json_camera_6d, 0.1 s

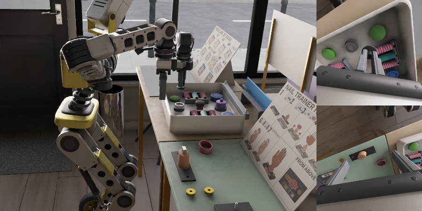R 14 -55 1264, -4 91 41, 0 -41 91, 110. L 108 -101 1703, -4 91 42, 51 -34 79, 12. Base. Camera 740, 4 -91 -42
{"right": {"position": [0.014, -0.055, 1.264], "rotation": [-0.999, -0.032, -0.018, -0.003, -0.414, 0.910], "gripper": 0.110}, "left": {"position": [0.108, -0.101, 1.703], "rotation": [-0.859, -0.241, 0.451, 0.510, -0.344, 0.788], "gripper": 0.012}, "base": [0.000, 0.000, 0.000]}

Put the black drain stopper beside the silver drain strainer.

{"right": {"position": [0.014, -0.055, 1.264], "rotation": [-0.999, -0.032, -0.018, -0.004, -0.415, 0.910], "gripper": 0.110}, "left": {"position": [0.102, -0.068, 1.671], "rotation": [-0.859, -0.238, 0.453, 0.511, -0.341, 0.789], "gripper": 0.000}, "base": [0.000, 0.000, 0.000]}
